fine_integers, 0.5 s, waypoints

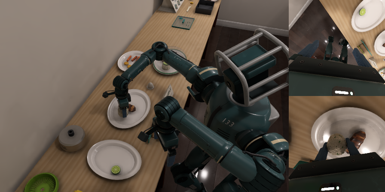R 440 -370 57, -1 0 -100, -4 -100 0, 55. L 407 88 317, 0 0 -100, 0 -100 0, 110. Base. Camera 633 521 1039, -24 -68 -69, -94 33 0
44047,-37030,5715,31380,-644,-82,5504,40735,8754,31654,31412,4,-1,11000,0,0,0

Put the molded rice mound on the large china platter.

44197,-37367,4300,31379,-661,-85,5265,40731,8753,31646,31412,5,0,11000,-1,5,2
